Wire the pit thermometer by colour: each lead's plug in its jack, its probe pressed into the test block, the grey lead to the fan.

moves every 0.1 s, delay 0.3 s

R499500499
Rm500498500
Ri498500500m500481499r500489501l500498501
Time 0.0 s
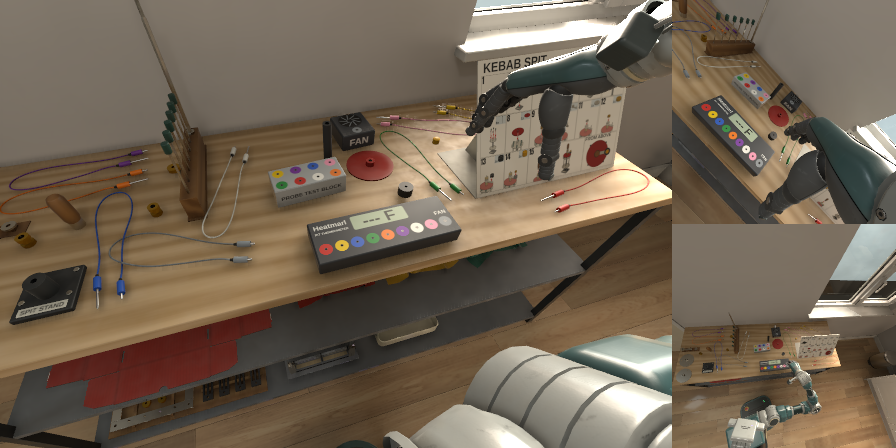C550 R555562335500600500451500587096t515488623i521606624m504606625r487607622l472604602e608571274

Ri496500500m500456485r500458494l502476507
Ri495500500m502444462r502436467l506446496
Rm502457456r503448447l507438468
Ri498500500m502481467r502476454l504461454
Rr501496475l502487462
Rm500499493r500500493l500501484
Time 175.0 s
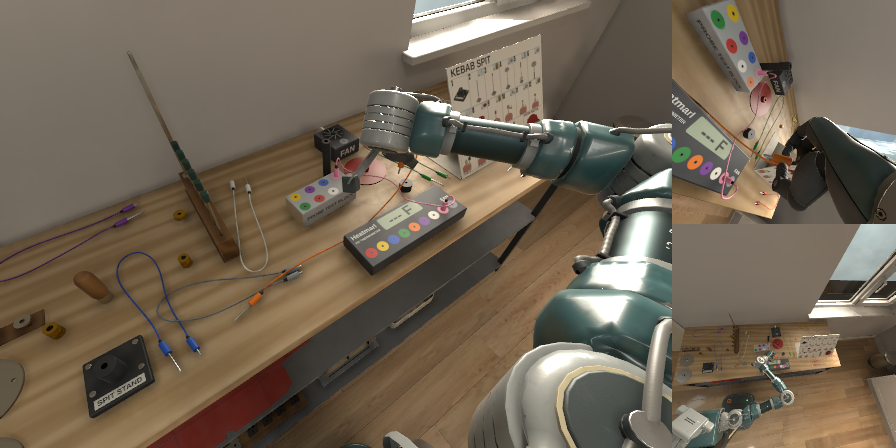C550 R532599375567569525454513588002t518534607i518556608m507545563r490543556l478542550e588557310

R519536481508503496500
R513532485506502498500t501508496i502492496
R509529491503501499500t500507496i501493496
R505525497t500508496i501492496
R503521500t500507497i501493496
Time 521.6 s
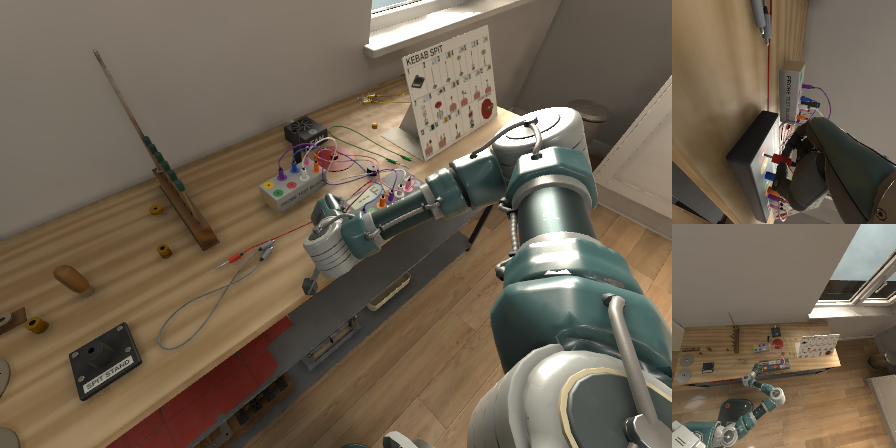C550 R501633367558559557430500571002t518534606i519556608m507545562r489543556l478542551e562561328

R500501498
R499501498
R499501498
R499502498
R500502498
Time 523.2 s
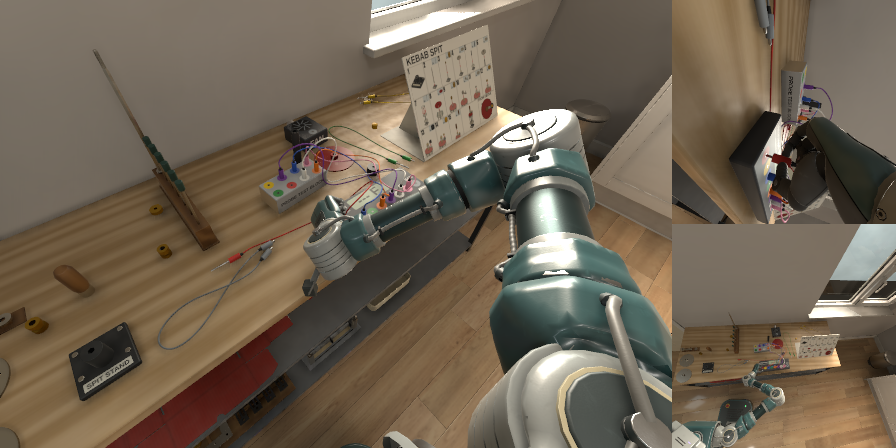C550 R501635367558558557430500571002t518534606i519556608m507545562r489543556l478542551e562562328

R497499494500500501500
R498499494t500509496i502491495
R499499495t500510495i502490494
R499500496t501512494i503488493
R499501497t501513493i503487491
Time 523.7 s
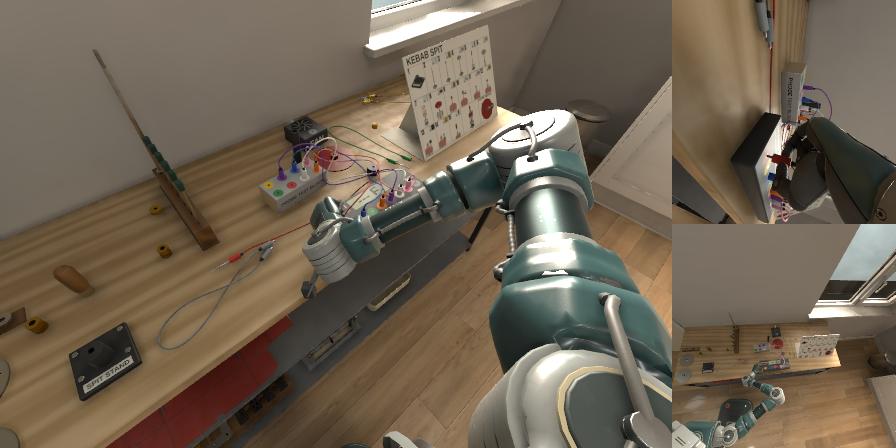C550 R500635366557559557430499571002t518534607i518557608m507545562r489543556l478542551e561562328

Rt501514492i503485490
R500501497499500499500t501514491i504484489
hold
hold
R501500498
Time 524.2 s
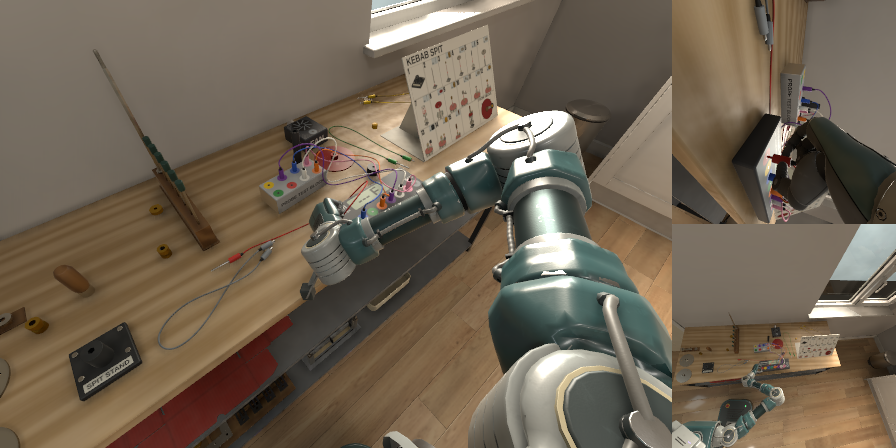C550 R500635365557559557430499571001t518535607i519557609m507545562r489543556l478542551e561563328

Rt502521487i505479484m500500501
R500500497t503524483i506476480
R500502496t503526482i507475479
R500504496
R501506495
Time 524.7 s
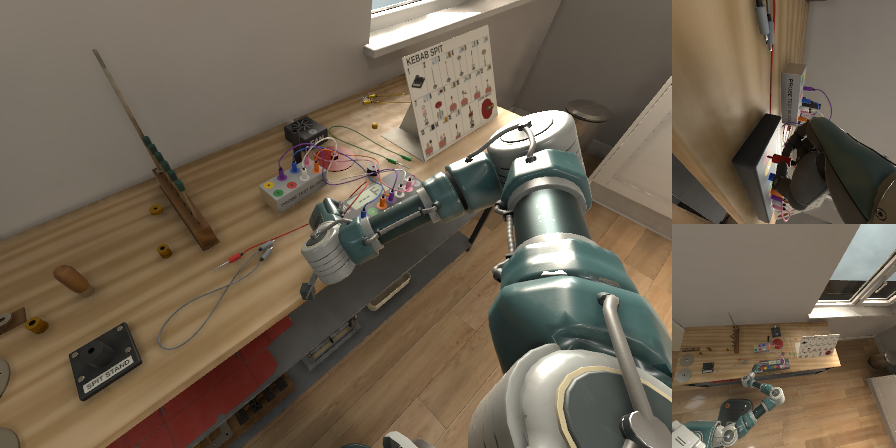C550 R500635365557559557430500571001t518535606i518557609m507545563r489543556l478542551e561563328

R501507496
R502508496
R502508497
R502508497
R502509497
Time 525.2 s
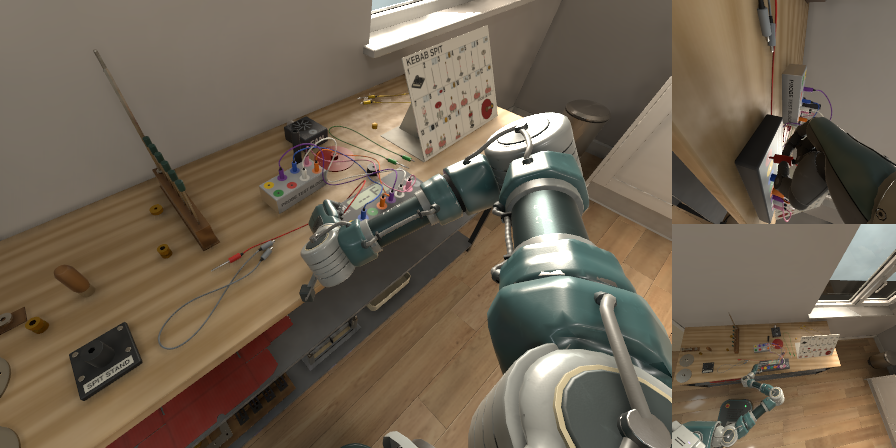C550 R500636365557559557430499571000t517536606i518558609m507545563r489543556l478542551e561563329

R502509497
R503510497
R503510497
R503511497
R503511497
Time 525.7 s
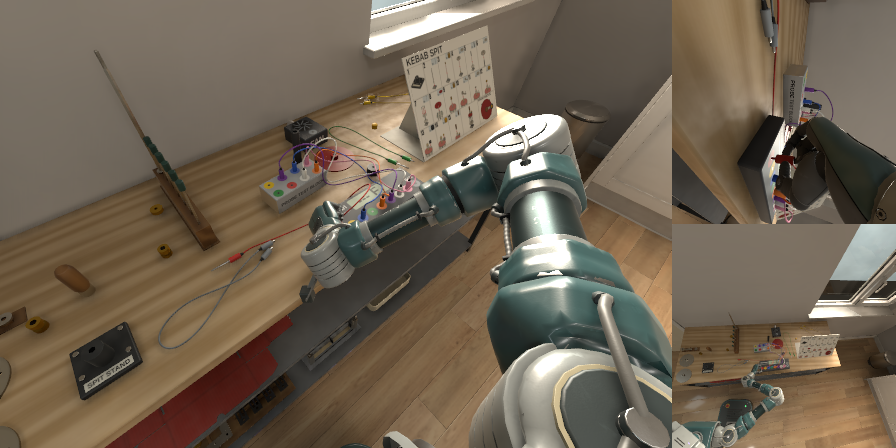C549 R500637365557559557430499571000t515537605i518559609m507545563r489543556l478542551e560564329

R503510497
R502508496
R501506496
hold
R500503495
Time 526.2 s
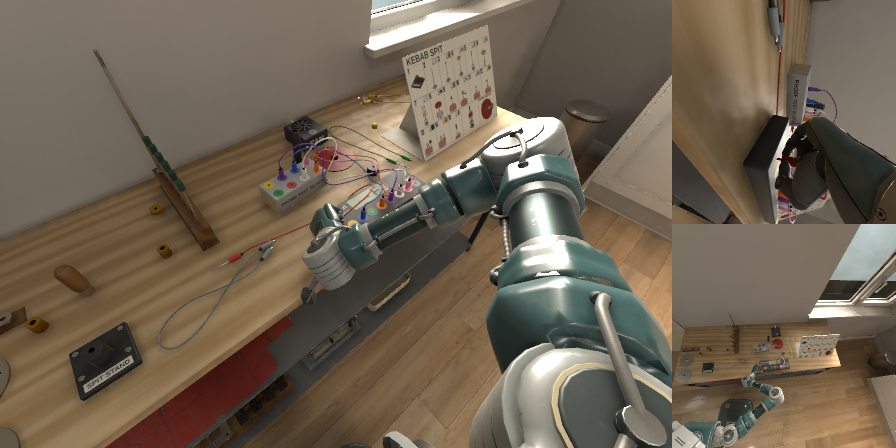C550 R500639365557559557430499571000t516537606i518559609m507545563r489543556l478542551e560565329

hold
hold
hold
hold
hold
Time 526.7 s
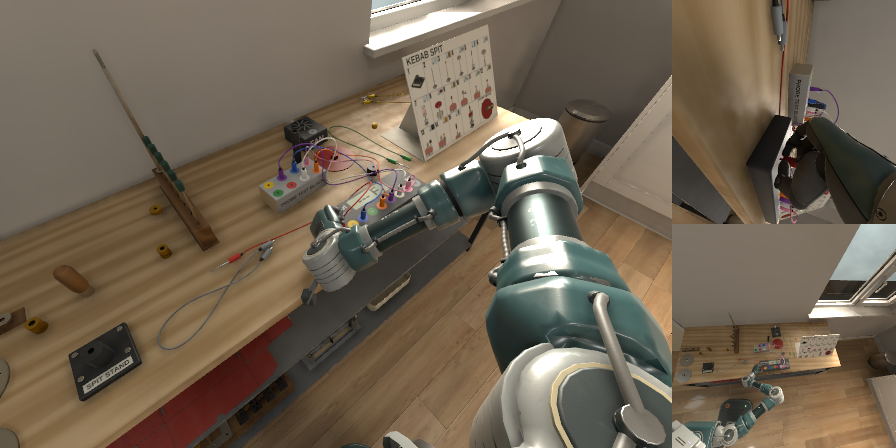C550 R500640365557559557430499571000t517537606i518560610m507545563r489543556l478542551e560565328

hold
R502500498t503518488i505478485
R503498500499499498500t501506497i502493497
R503494500t500499500i500501500
R502491500t499498500
R500484499t499497500i499502500
R499480498t499497500i499502500e505490499
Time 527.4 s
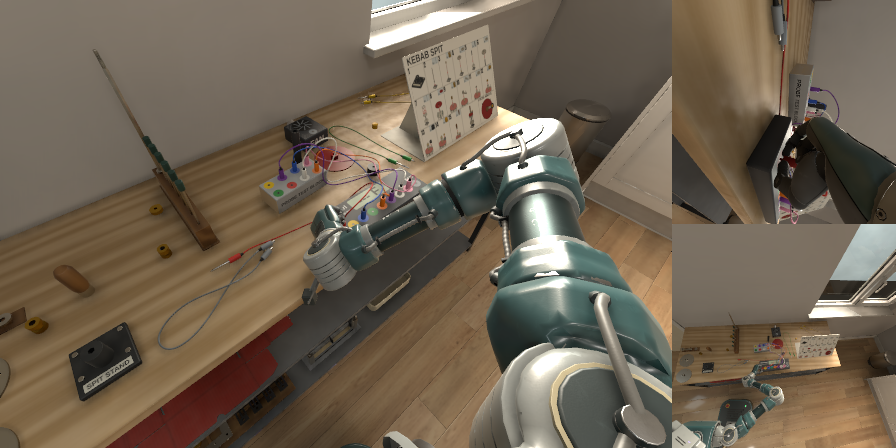C550 R501640365557559557430500571000t518537606i518559610m507545563r489543556l478542551e561565328

R498481498t500496500i500504499e504488500
R499485498500500500500i500504499
R499491499t500498500i500502499m500499502r500499502l500499501
Ri500499499m500499505r500499504l501498503
Ri500497499m500500506l501498506
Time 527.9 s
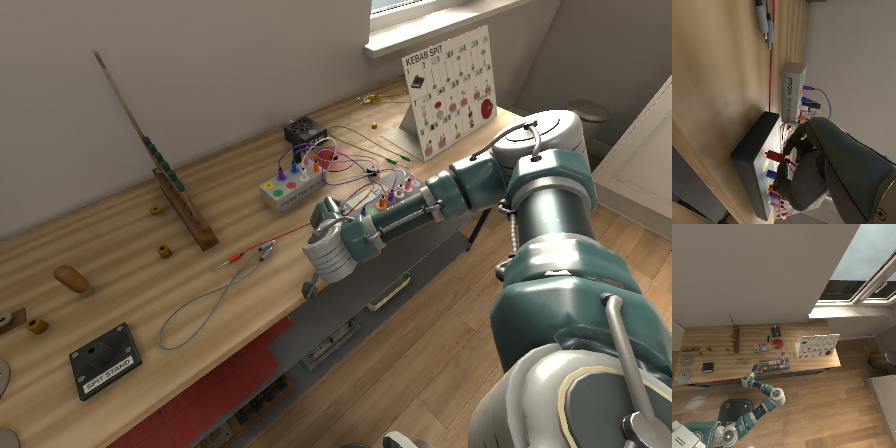C550 R501632365558559557429501571006t517533606i518564610m507545563r489543556l478542551e562561328

Rm500500506r500499506l500500504
Ri500498499m500500506r500500504l500499502
Rm500499505r500500503l500500502
Rm500500502r500500502
Rt501504500i501495500m500500502r500499503l501499503
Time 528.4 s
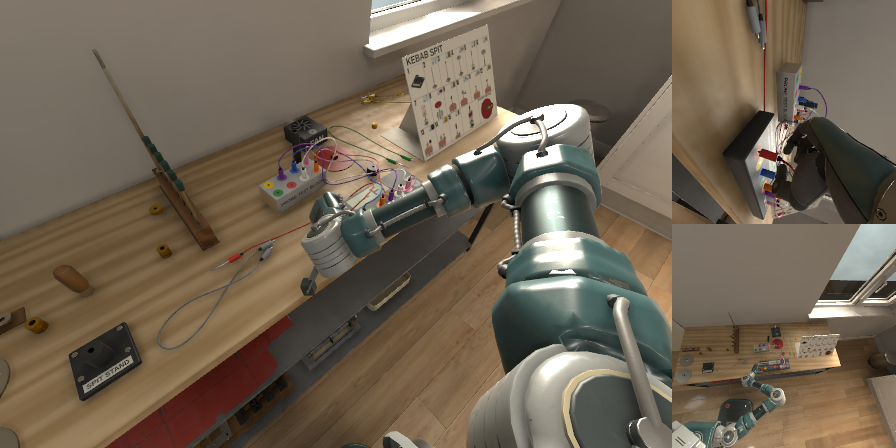C550 R501630365558559557429501571007t517532606i518563609m507545569r490541561l478540556e563560328

hold
Rt500504500i500495500
Ri501495500
Ri501495500
Rt500501500i501495500
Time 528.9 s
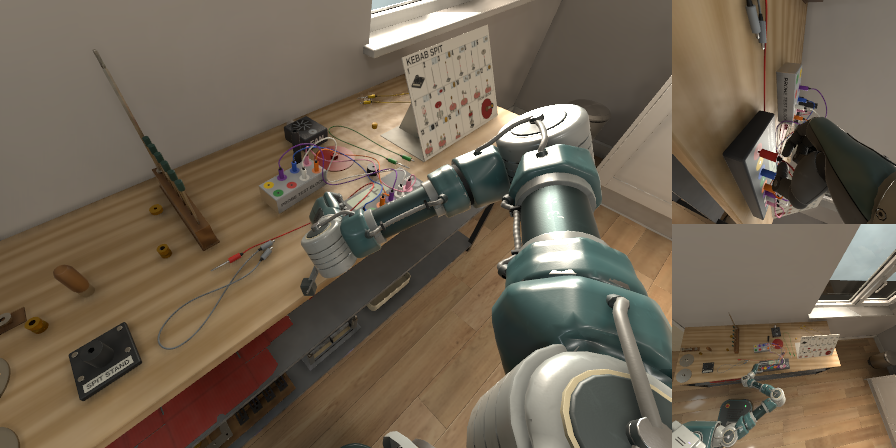C550 R501630365558559557429501571001t518535606i519558608m507544574r490540566l479539559e563560328

Rt500502500i499500499
Rt500503500i499501499
Rt500504500
Rt500504500
Rt500504500
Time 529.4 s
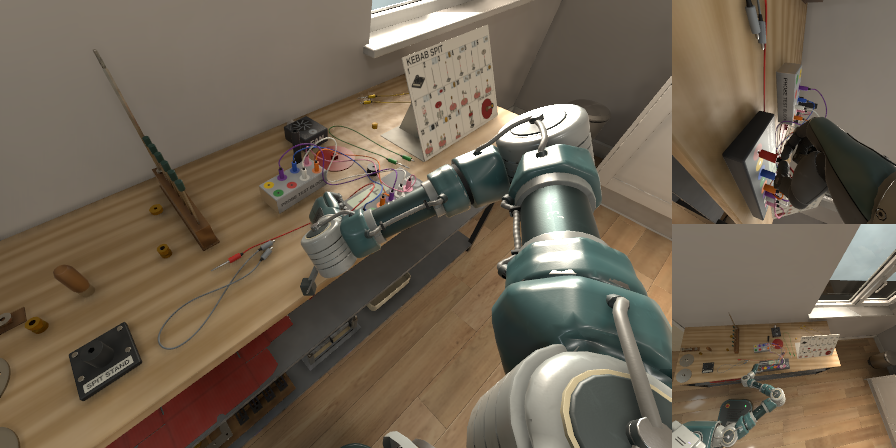C550 R501630365558559557429501571000t517537606i519554608m507544575r490540566l479538559e563560328

Rt501505497i501494497m500500498r500500499l500501499
Rt501503497m500500497r500500498l500501498
Rt501502498i501495498
Rm500500498r500500498
R500501499t501504498i501496498l501500499
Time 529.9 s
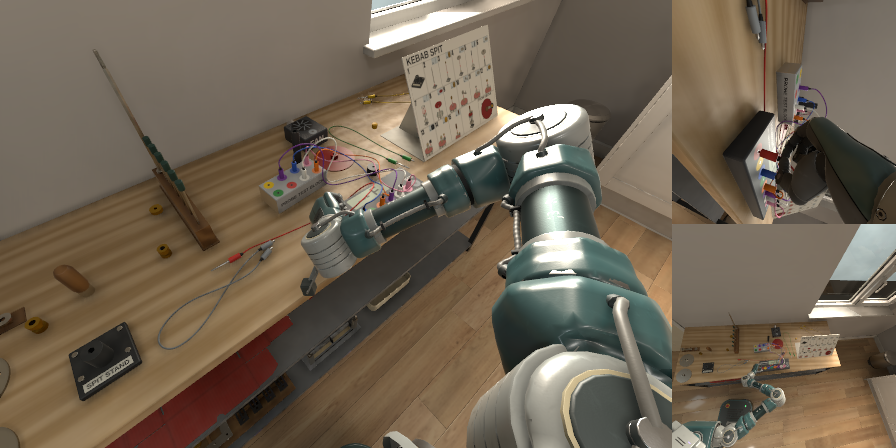C550 R501630365558559557429501571000t518542606i519554607m507544574r490540565l478539559e563560328

R500502499m500500499r500501498
R500504499t501505497i501495497m500500499
R500506499t501506497l500500499
R501508499t500503498i500497499
R501508500t500502499i500498500
R502509500t500503499
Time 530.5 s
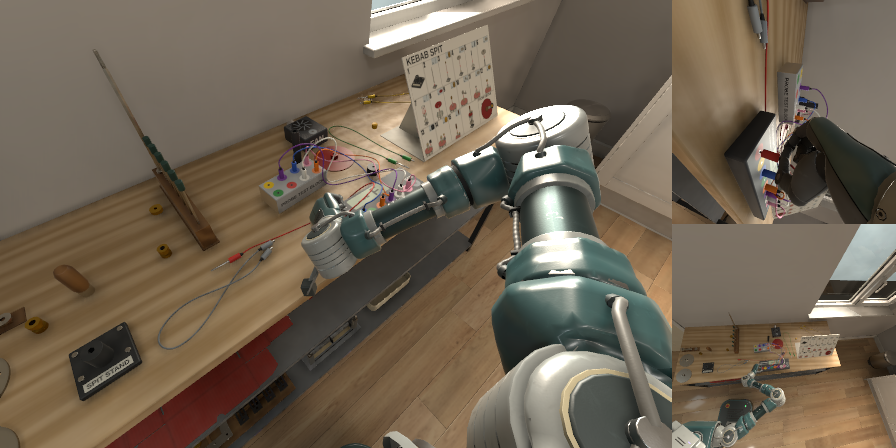C550 R501631365558559557429501571000t518542605i520552607m507544571r490541563l479539557e563561328

R503509501t501504499i501497499
R503510501i500496499
R503509502t501503499i500498500
R503507502r500500501l501500501
R504505502t500503499
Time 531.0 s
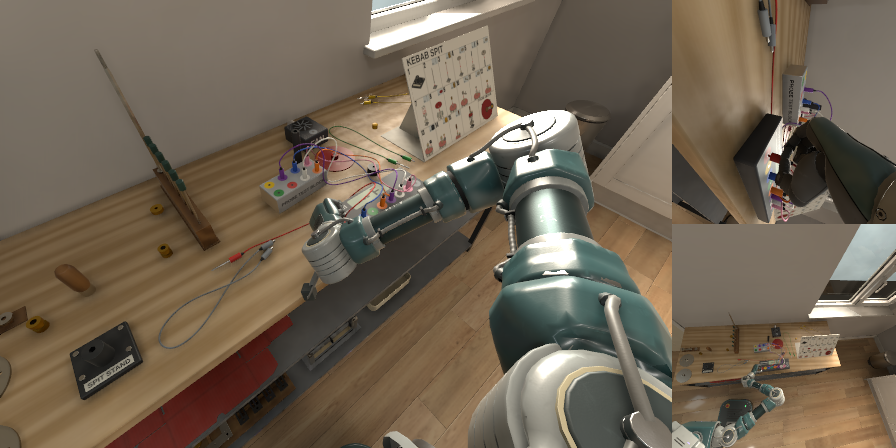C550 R500635365557559557429501571000t518541605i520552606m507544570r490541562l478539556e562563329

hold
R504502503
Rm499500501
hold
hold
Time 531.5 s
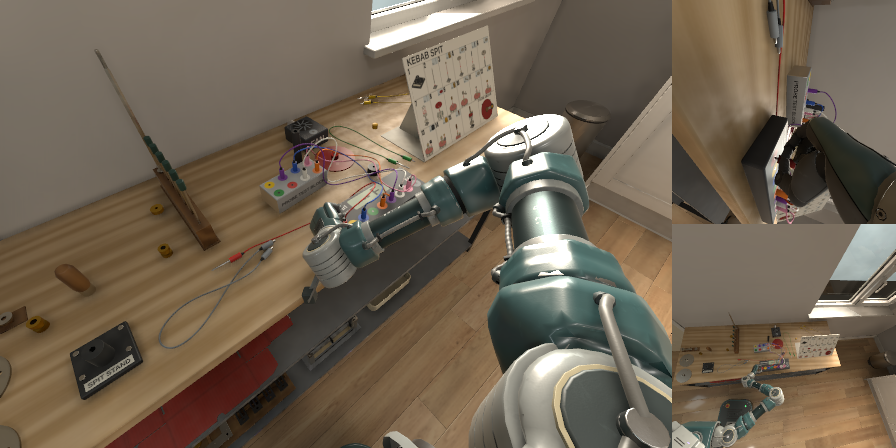C550 R500638365557559557429501570000t518541605i519552606m507544570r490541563l479539557e561564329

hold
R501499500t500502499i500500501
R499498498t500495502i499507501m500500501r500499501l500500501
R499497498t499488502i498514502m500500502r500500502l500500502
Rt500487500i498515501m500500502
Rt500489500i498514501m500500502r500500502l500500502
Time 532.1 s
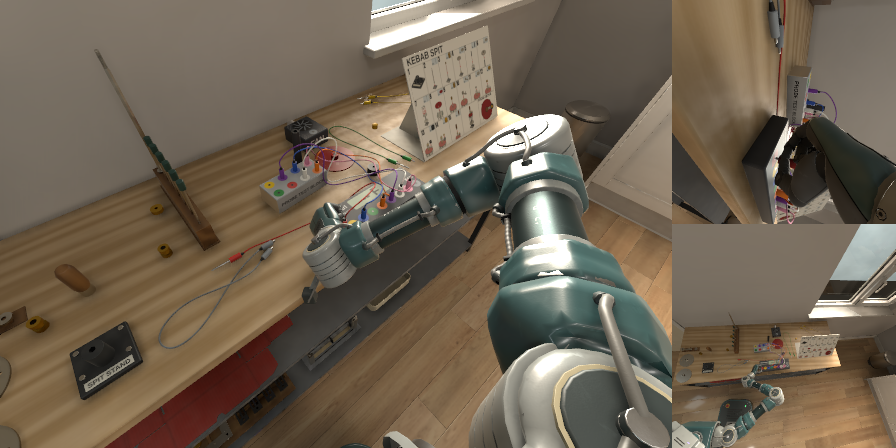C550 R500638365557559557429501570000t518541605i520552606m506544571r490541563l479539557e561564329

R499498499i499507501
R500497500i500502500
R502497502501500500500i500499500
R504499504
R504501505
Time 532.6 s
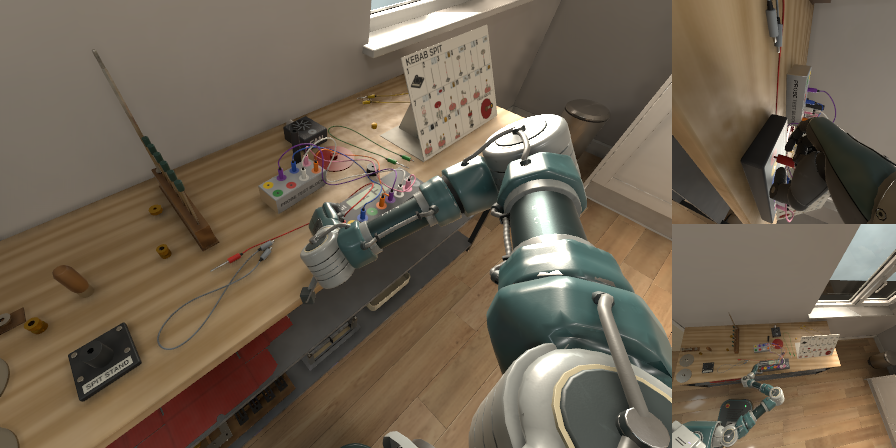C550 R500637364558559557429501571016t518526606i517570608m506544574r490541566l479539560e560564329

hold
hold
hold
Rt500505500i501495500
hold
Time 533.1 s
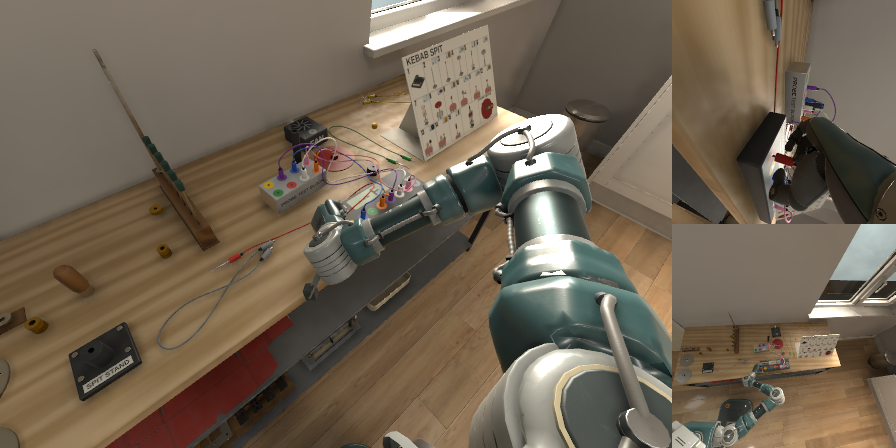C550 R501637366558558557429501571015t518526607i517569608m506544574r490540566l479539560e562564328

Ri500495500
Ri500495500
Rt500501500i500495500
Rt500501500i501495500
Rt500503500i501495500
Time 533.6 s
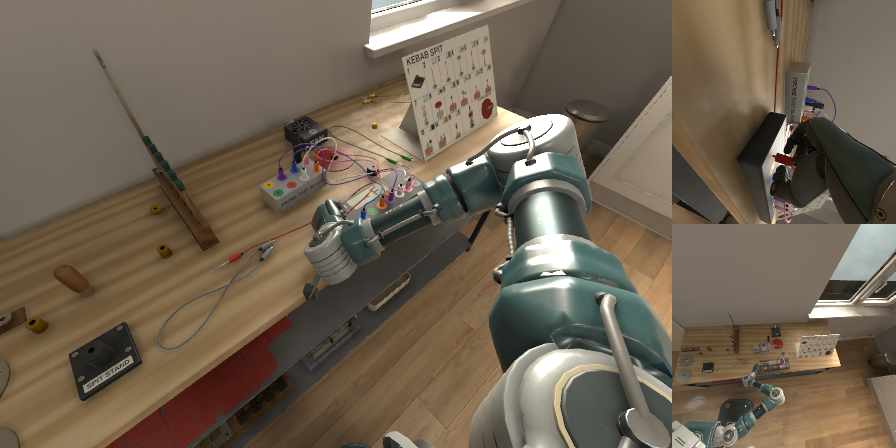C550 R501637366558558557429501571008t518530607i518564608m506544574r490540566l479539560e562564328

Rt500504500i500499500
Rt500504500i500501500
Rt500503500
Rt500503497i501494497l500500499
Rt502513492i503484491m500500497r500500497l500500498
